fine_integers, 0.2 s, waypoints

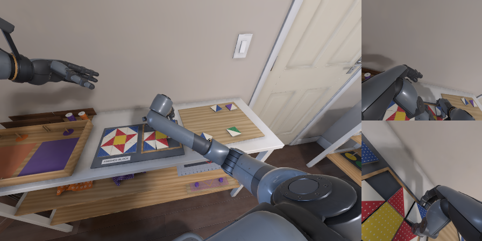R 624 -180 35, -9 -25 -96, 98 -20 -4, 46, tips 17 16 124, 26 78 124, 6 78 124, -13 42 58. L 608 77 338, -7 -81 -58, -99 -3 17, 96, tips 17 13 122, 29 -106 124, 6 -107 125, -18 -107 121. Camera 127 -33 531, 68 -29 -68, -39 -92 0
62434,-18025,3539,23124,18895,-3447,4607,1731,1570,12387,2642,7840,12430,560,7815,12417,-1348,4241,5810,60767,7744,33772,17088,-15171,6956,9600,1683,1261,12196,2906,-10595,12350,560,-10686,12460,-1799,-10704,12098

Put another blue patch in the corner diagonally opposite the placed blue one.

62592,-17654,3139,23123,18896,-3442,3186,1786,2206,12339,2653,7579,12403,560,7476,12353,-1327,4154,5803,60750,7784,33779,17093,-15166,6958,9600,1683,1261,12196,2905,-10594,12350,560,-10686,12460,-1800,-10705,12098
